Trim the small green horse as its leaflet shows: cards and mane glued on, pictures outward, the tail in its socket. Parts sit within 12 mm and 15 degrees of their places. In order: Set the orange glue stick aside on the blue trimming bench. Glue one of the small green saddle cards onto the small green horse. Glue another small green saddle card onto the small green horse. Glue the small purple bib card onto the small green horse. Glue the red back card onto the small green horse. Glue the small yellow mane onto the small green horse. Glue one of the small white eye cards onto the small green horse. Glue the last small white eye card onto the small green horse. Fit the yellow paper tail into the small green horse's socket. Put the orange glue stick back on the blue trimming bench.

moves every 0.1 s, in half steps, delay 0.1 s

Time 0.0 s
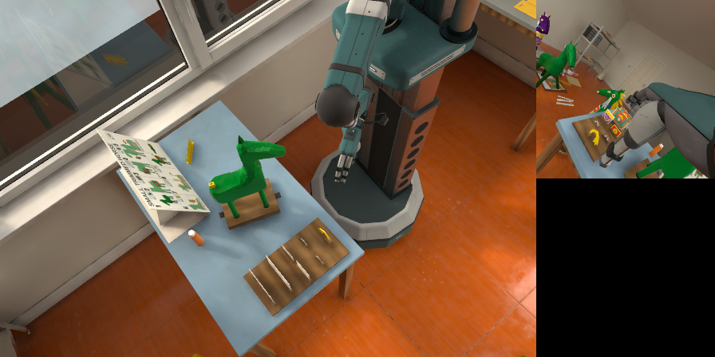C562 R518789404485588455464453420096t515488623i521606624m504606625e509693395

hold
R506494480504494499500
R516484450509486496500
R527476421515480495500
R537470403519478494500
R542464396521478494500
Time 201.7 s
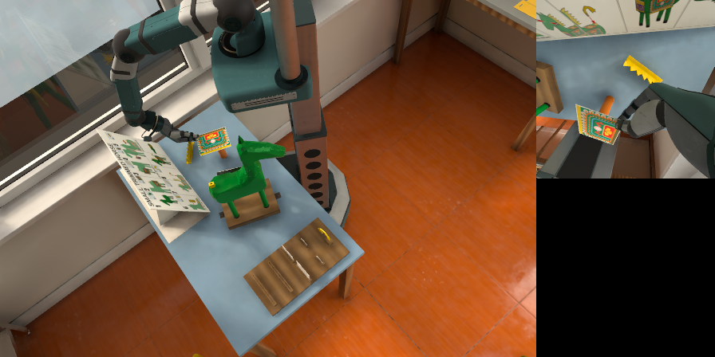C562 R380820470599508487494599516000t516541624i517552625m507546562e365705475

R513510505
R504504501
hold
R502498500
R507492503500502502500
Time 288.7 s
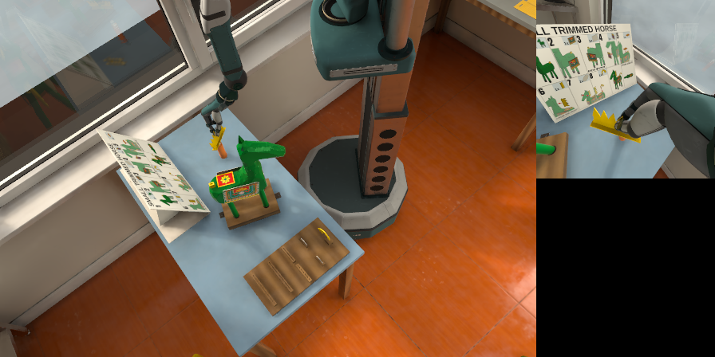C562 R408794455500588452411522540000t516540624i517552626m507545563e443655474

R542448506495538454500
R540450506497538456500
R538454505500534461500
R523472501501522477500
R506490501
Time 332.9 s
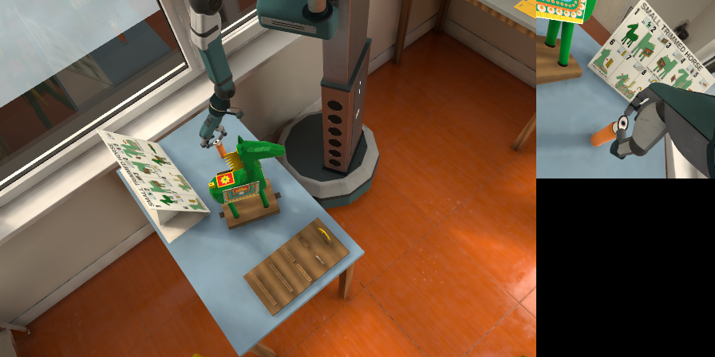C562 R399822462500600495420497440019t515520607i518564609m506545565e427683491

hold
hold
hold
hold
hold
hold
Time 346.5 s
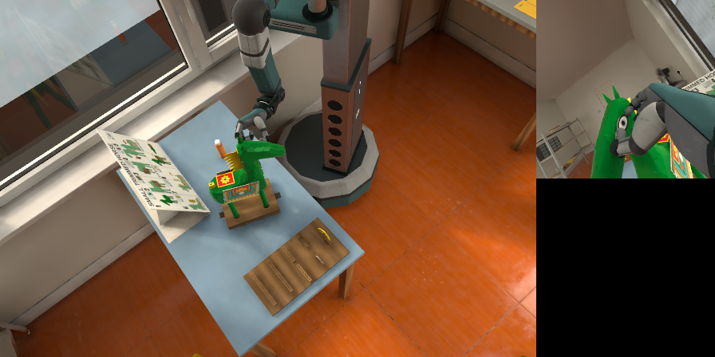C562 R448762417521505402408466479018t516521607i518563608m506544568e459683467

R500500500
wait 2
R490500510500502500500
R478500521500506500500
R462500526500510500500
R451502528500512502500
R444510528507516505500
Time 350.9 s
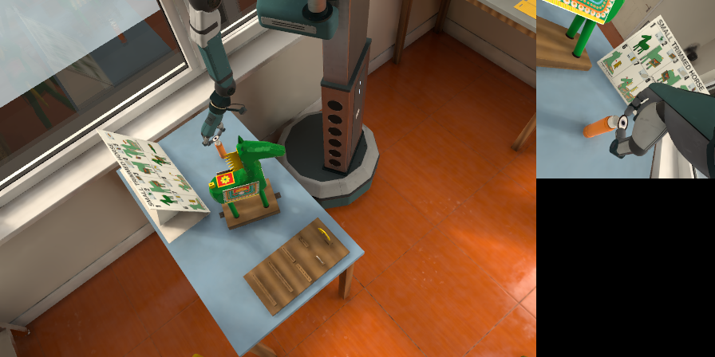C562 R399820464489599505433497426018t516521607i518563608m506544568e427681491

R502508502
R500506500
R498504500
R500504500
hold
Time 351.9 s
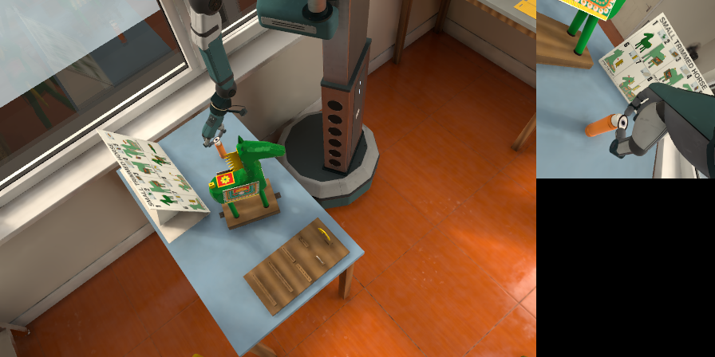C562 R399823464489599505433497426018t517521607i518563608m506544568e427683491

R500502500
hold
hold
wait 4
R498498500
R498494498
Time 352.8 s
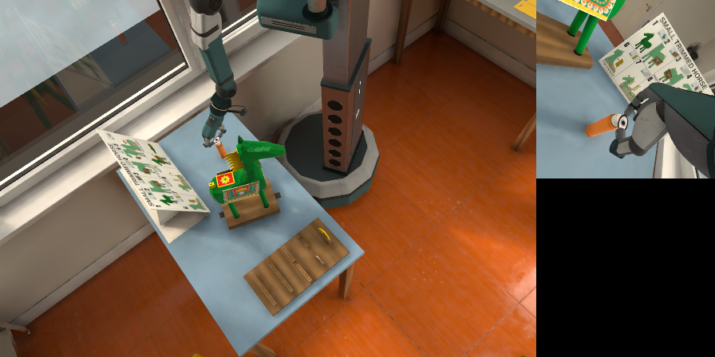C562 R399823464489599505433497426018t517521606i518563608m506544568e427683491

R495496495
R492498491500498500500
R495502495
R498502498
R500502500500500500500
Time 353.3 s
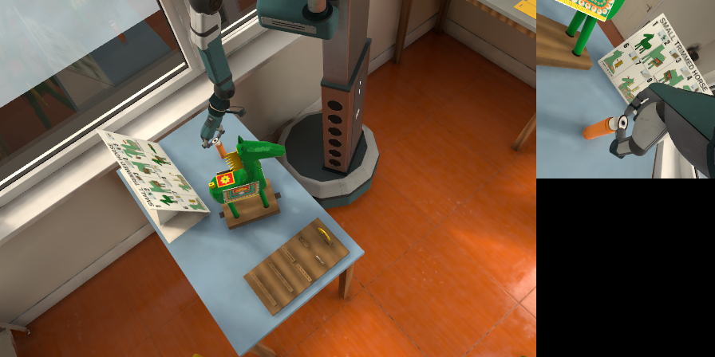C562 R398822463489599505434497425018t517521607i518563608m506544568e427683491

R500502500
R500502500
R500502500
hold
hold
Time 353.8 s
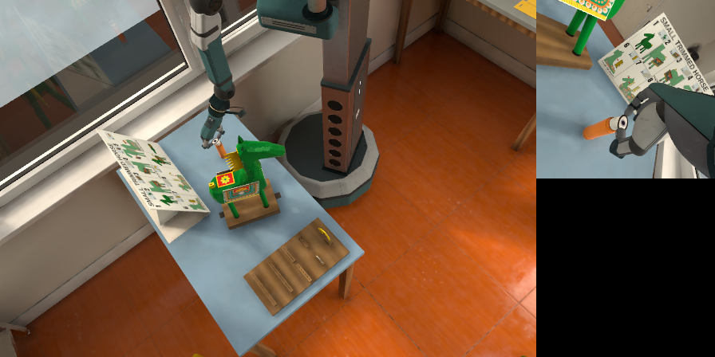C562 R397823463489599505434497425018t517521607i518563608m506544568e427683491

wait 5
R500498502500498502500
R500494502
R505492497493510495500
R509494494485524485500
R511496494480532482500
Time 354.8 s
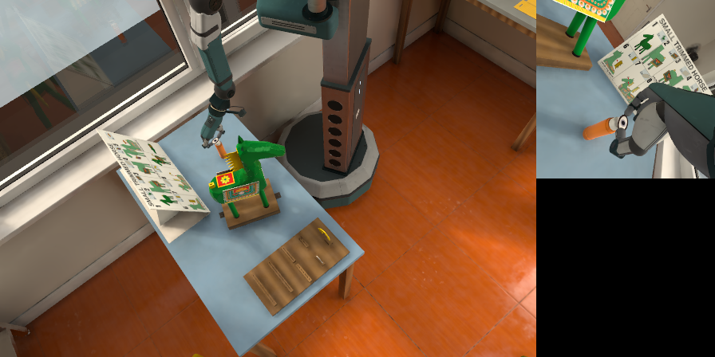C562 R398822463490599504432496427018t517521607i518563608m506544568e427682490

R511500496480530484500
R507502496489518488500
R504504499497506495500
R500504500
R500504500
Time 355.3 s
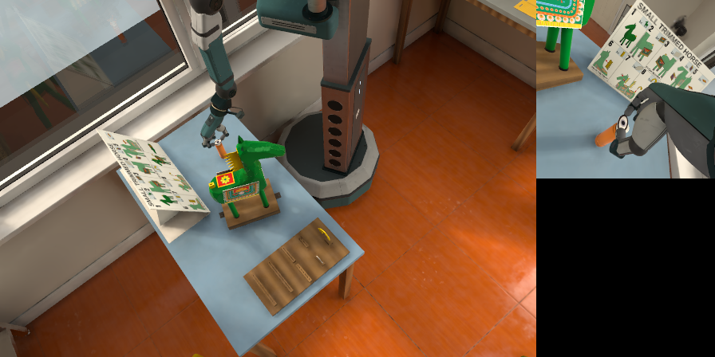C562 R401822461502600492418497443018t517521607i518563608m506544568e428683490

hold
R500502500
hold
R500502502
hold
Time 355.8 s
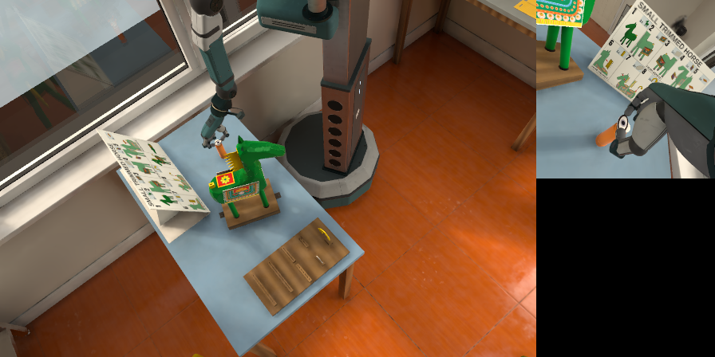C562 R401823461502600492418497443018t517521607i518563608m506544568e428683490

R500504500
hold
hold
hold
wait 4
R500498500
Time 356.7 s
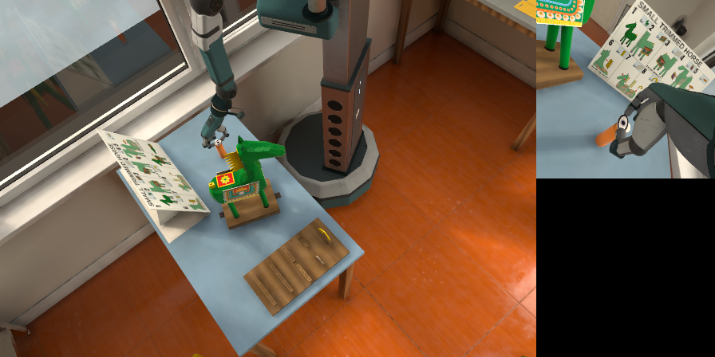C562 R401823461502600492418497443018t517521606i518563608m506544568e428684490

R502496502500498502500
R505496503507486507500
R509496502515476511500
R506500501510482508500
R502504500
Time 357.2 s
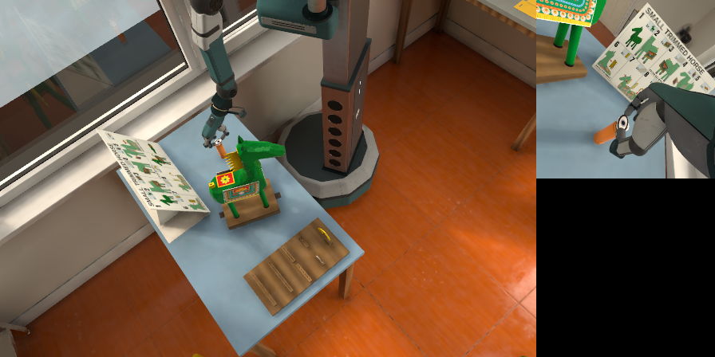C562 R401822462499600496422497437018t517521607i518563608m506544568e428682490

R500504500
hold
R502502502
hold
R500502500500498500500
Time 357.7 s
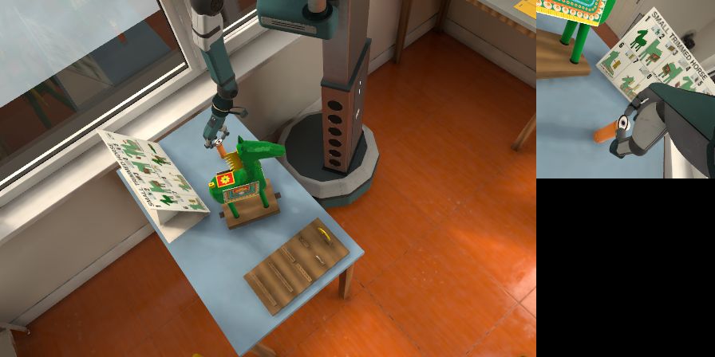C562 R402823462497600499426497433018t517521607i518563608m506544568e428683489

hold
R500502500500500500500
hold
hold
hold
R500498498
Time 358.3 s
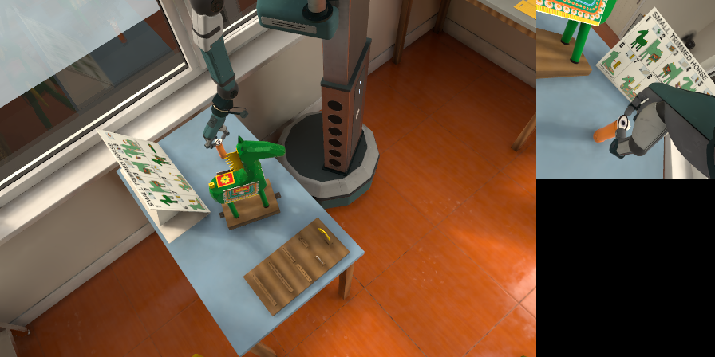C562 R402823462496600499426497433018t517521607i518563608m506544568e428683489

R497494496
R495496495
R493498493
R495502495
hold
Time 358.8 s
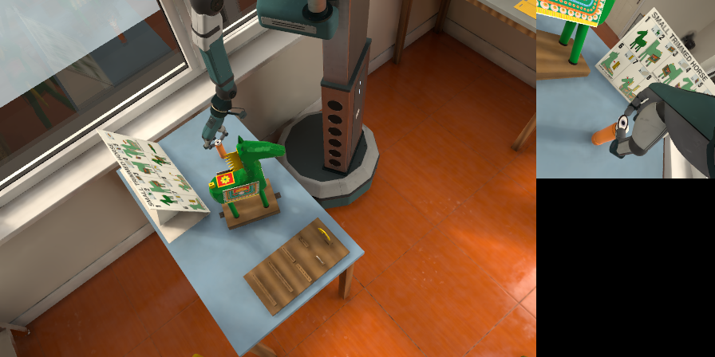C562 R401822461496600499426497433018t517521607i518563608m506544568e428683489

R500502500
R500502500
R500502500
R500502500
hold
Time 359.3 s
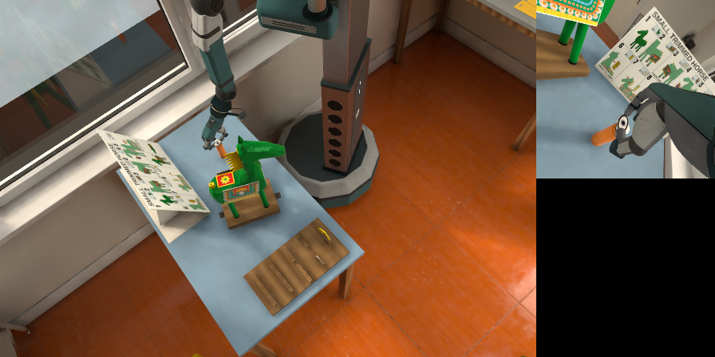C562 R400823460496600499426497433018t517521607i518563608m506544568e428683489

hold
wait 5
R500492500
R500480500
R500468500
R502460498498500500500
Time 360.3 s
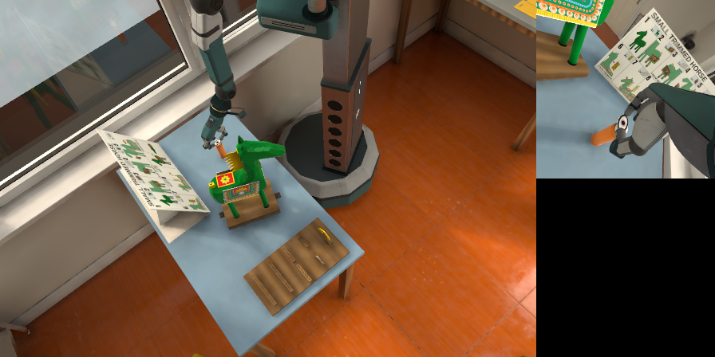C562 R400821460496600499426497433018t517521607i518563608m506544568e428681489

R506454491490504502500
R515452483482510502500
R520458478476512501500
R521462475470514502500
R523466475468514502500
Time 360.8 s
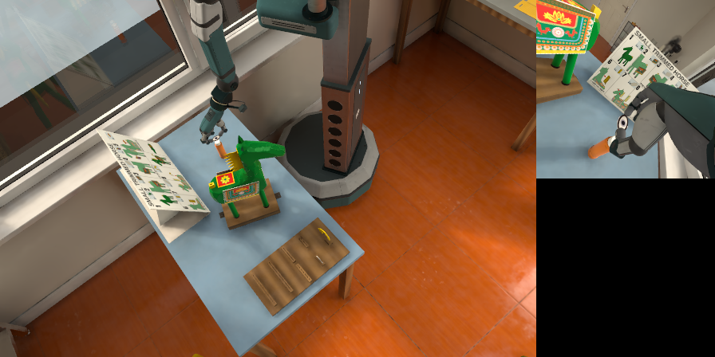C562 R403809457494599488422488438018t517521607i518563608m506544568e430672488

R525466472467512501500
R525464472467512499500
R525464472467510499500
R525466474467508499500
R523466475465508497500
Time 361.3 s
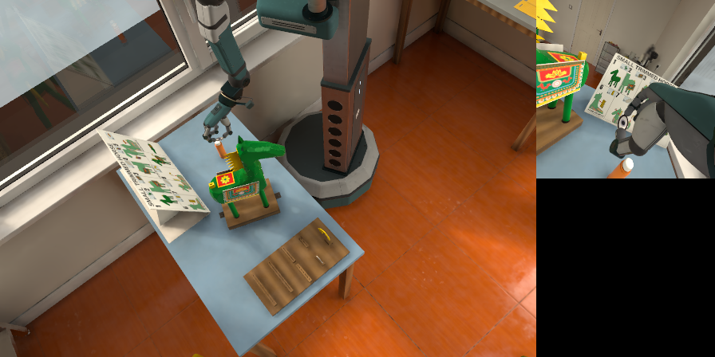C562 R409799448491591459416471454018t517521607i518563608m506544568e434672484

R523466475465506497500
R525466474466506495500
R526466476466504495500
R526466476464502495500
R526466476464502493500
